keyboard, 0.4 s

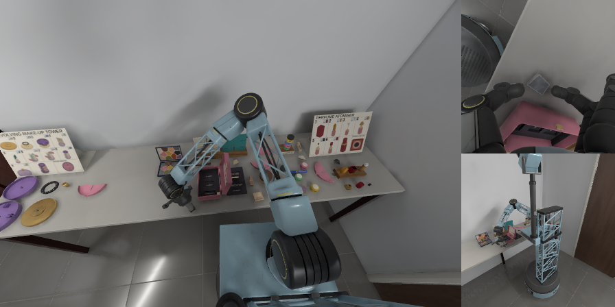R -254 881 360, 1 98 18, -62 -13 78, 47, tips 0 -36 158, 30 125 157, 0 34 161, -30 124 157. Base. Camera 1703, 0 78 63, 100 0 0

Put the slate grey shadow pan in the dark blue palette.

> a2 f7 s1
